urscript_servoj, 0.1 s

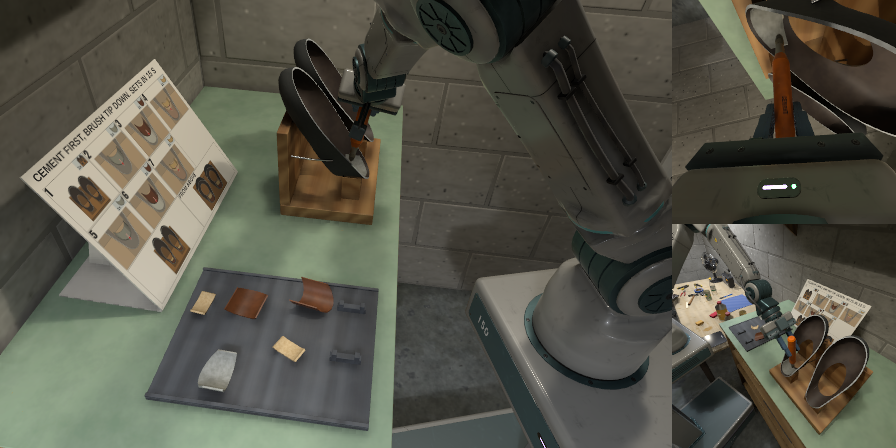R joints 4 39 -67 120 35 6 26, 267 -507 223, -12 -71 -69, 94 -32 16, 25. Torso joints 554. Camera 501 311 665, -17 -73 -66, -98 19 4
servoj([0.0731, 0.6809, -1.1625, 2.1024, 0.6108, 0.1115, 0.4483])
rq_move(197)
set_torso([0.554])

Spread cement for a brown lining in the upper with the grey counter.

servoj([0.1208, 0.6947, -1.1038, 2.0899, 0.6208, 0.0833, 0.4484])
rq_move(254)
